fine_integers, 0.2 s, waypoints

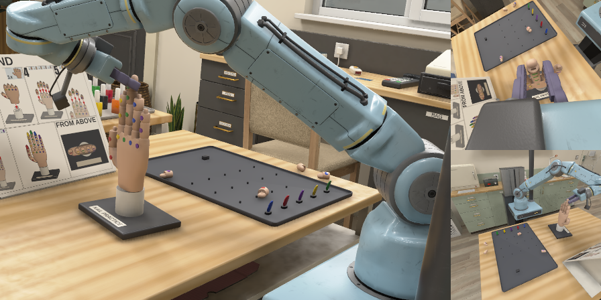R 577 149 268, -29 -84 -47, -95 32 0, 26. Base. Camera -269 901 466, 60 -75 -27, -76 -64 10
57683,14949,26762,12514,-17456,7488,2554,0,0,0

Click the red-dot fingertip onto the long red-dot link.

57880,14905,26750,12514,-17457,7486,2554,-1,-5,-2
